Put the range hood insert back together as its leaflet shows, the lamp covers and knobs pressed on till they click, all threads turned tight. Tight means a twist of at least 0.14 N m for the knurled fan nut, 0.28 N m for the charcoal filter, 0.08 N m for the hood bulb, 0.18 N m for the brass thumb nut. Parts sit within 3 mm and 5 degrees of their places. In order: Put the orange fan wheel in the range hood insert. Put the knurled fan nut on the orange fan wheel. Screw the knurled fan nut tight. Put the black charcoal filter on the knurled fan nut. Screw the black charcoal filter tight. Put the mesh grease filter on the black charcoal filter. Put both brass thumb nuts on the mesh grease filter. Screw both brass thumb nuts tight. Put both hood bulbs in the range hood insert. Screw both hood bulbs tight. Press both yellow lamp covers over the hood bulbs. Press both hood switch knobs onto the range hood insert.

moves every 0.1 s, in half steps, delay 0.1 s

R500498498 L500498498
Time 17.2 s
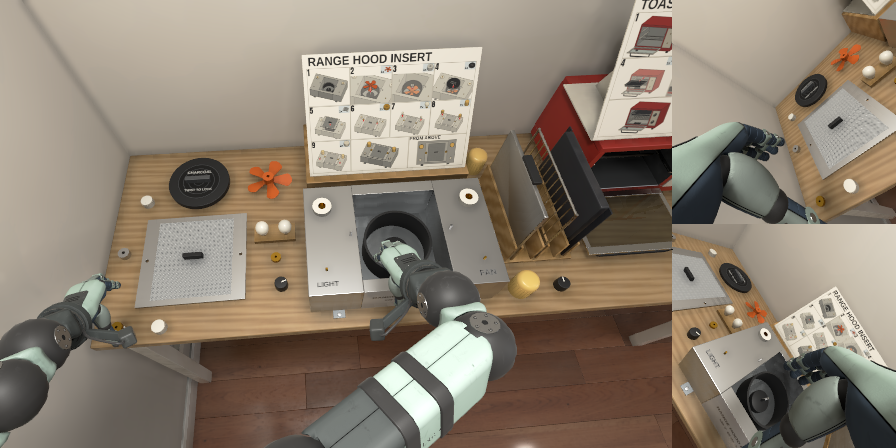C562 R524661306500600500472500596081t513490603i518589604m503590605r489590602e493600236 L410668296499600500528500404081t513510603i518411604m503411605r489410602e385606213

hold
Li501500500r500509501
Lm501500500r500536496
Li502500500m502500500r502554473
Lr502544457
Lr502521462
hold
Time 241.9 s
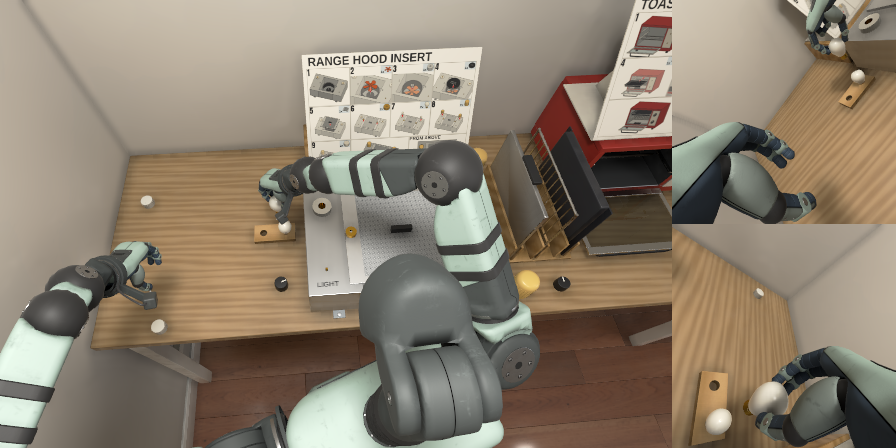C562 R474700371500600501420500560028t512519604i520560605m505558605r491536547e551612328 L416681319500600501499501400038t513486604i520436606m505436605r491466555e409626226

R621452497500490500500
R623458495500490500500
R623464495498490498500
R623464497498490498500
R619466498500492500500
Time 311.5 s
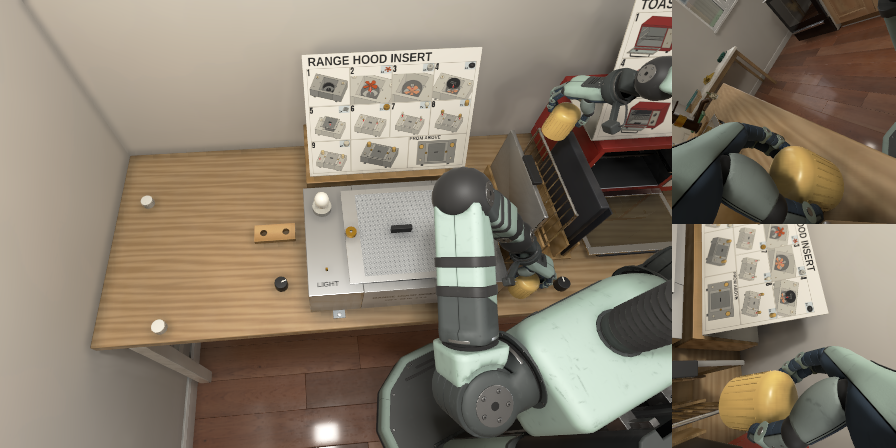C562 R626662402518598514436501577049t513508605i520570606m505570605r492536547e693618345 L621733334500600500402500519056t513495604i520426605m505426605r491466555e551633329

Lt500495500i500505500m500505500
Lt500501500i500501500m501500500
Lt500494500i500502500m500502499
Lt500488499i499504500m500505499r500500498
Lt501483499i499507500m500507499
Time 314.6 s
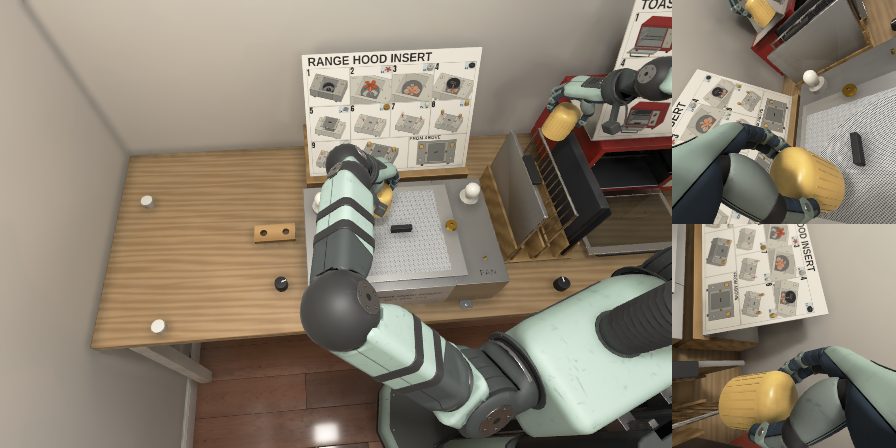C562 R626662401518597514436501577049t512508605i521570605m505570605r492536546e693618345 L522681366500600499432500427050t513492604i520430605m505429605r491464547e503616280

L465494508
hold
L502498498
hold
hold
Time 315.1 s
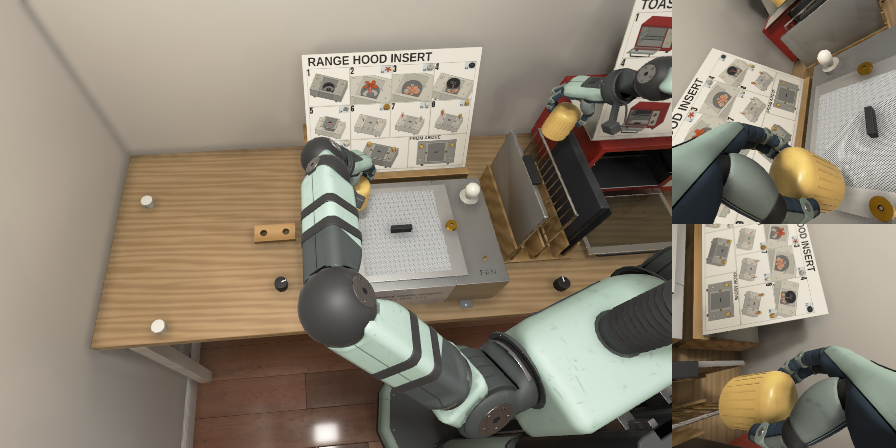C562 R626662401518597514436501577049t512508605i521570605m505570605r492536546e693618345 L515681368500600499435499424050t513492604i520430605m505429605r491464547e503617281

Rt502516498i499492499m500493499
hold
L504500497
Le494506503
L502498498
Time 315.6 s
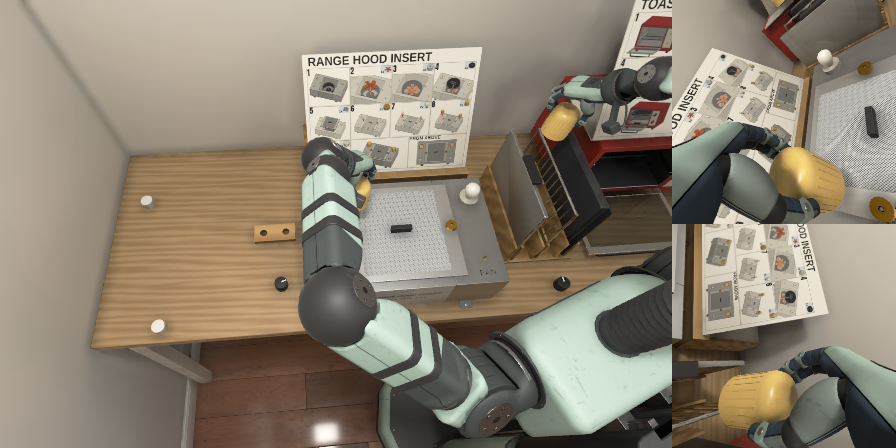C562 R626662401518597514436501577049t513508605i520570605m505570605r492536546e693618345 L516681368499600499435499424050t513492604i520430605m505429605r491464547e502617281

hold
hold
B500503498
B498511491
B497524481
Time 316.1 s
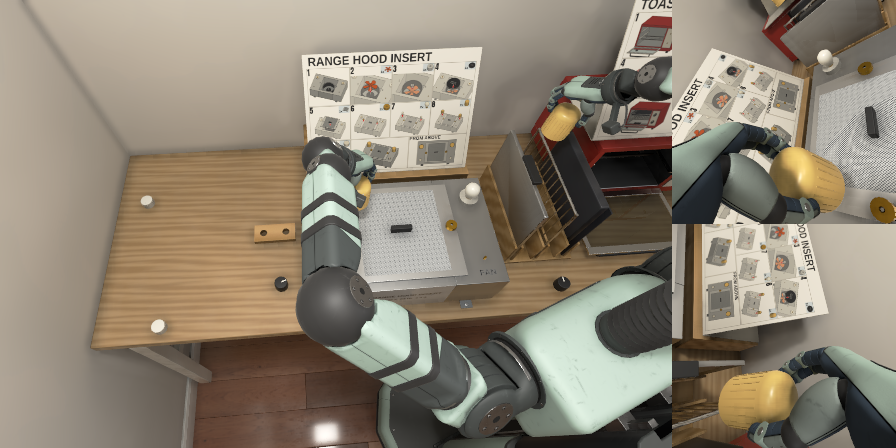C562 R627662401517598513437501578049t513508605i520570605m505570605r492536546e692618344 L516681369499600499434499425050t513492604i520430605m505429605r491464547e501617281

B496536471
B495547463
B493555457
B493560453
Rt500515498i499492500 B494563450
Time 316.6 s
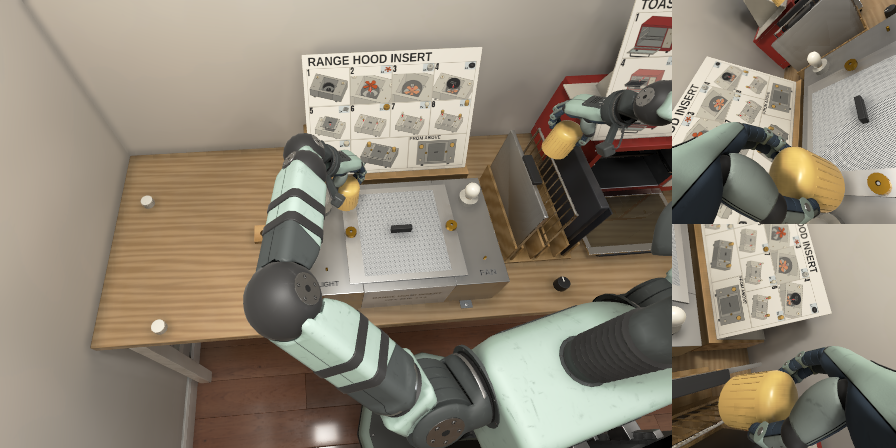C562 R622662384520597511448501586049t513508605i520570605m505570605r492536546e679618319 L507681368500600500424499435050t513492604i520430605m505429605r491464547e481617284

B494563450
B494561452
B494555457
B495547463
B495537470
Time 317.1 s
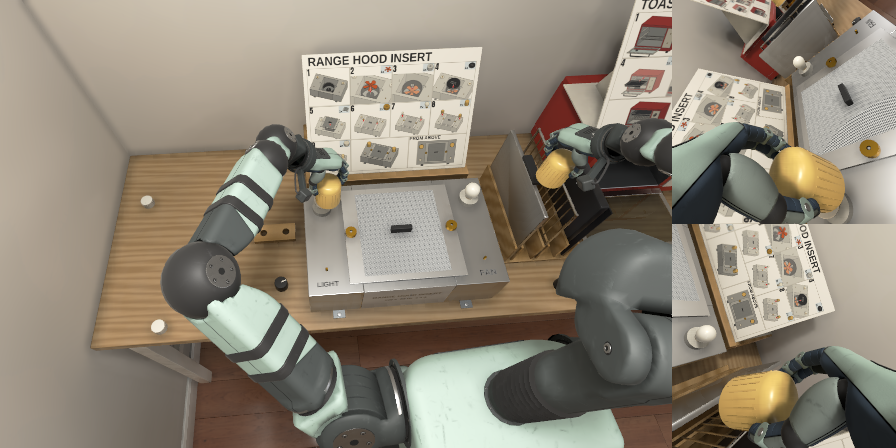C562 R613662367521597508463501593049t513508604i520570605m505570605r492536546e660618293 L498681369500600500414500448050t513492604i520430605m505429605r491464547e459617291

B497525479
B498512490
hold
hold
hold
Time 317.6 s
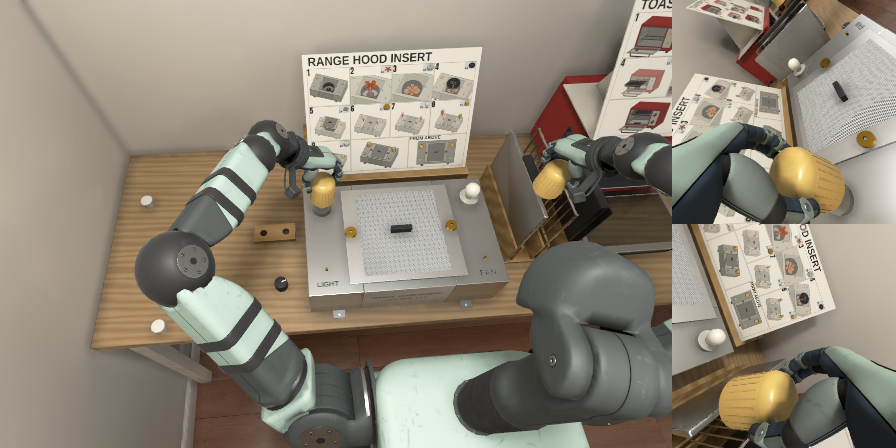C562 R612662363521598507467501594049t513508604i520570605m505570605r492536546e655618287 L497681370499600500412499452050t513492604i520430605m505429605r491464547e454617293

hold
hold
hold
hold
hold
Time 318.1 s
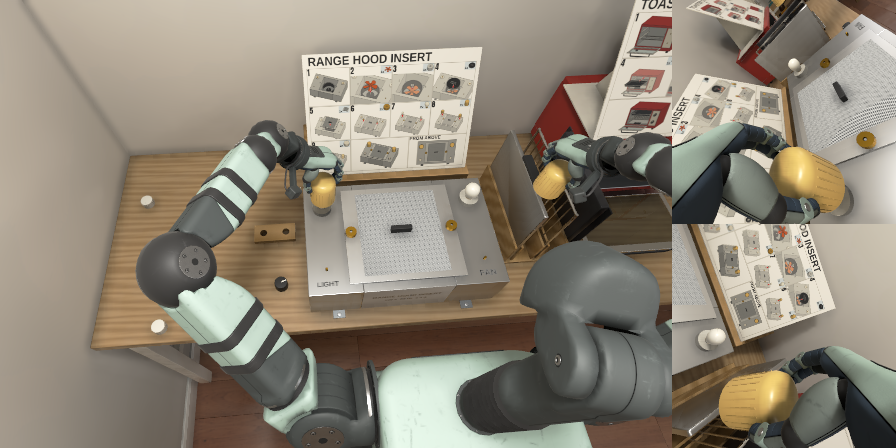C562 R612662363521597507467501594049t513508604i520570605m505570605r492536546e655618287 L497681370500600500413499452050t513492604i520430605m505429605r491464547e454617293

R487508508 L500508510
R469518521 L495518521
R449532538 L492522526
R435542551 L491518522
R425550554 L496510511
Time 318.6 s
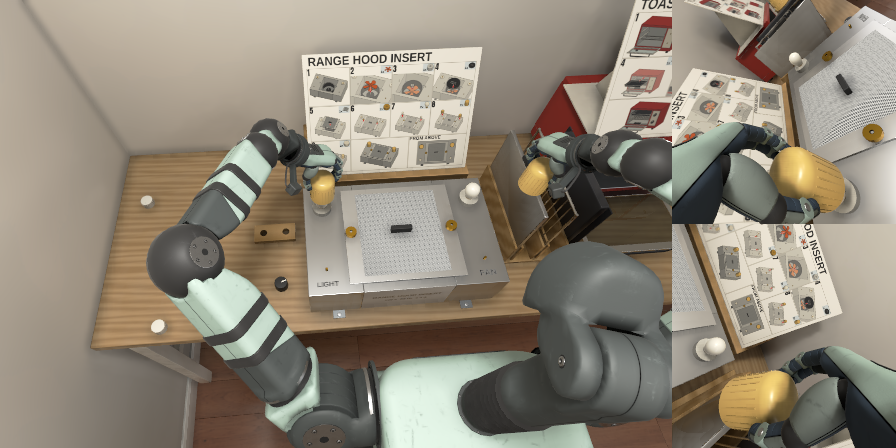C562 R603669371521597506467501594049t513508604i520570605m505570605r492536546e648615296 L496685375500600499412499452050t513492604i520430605m505429605r491464547e455620298

R425554554
R436556544t499515499m501493499 Lt502484498i499508499r500499500
R451556534
R471550521
R487540510502500500500 L502498498
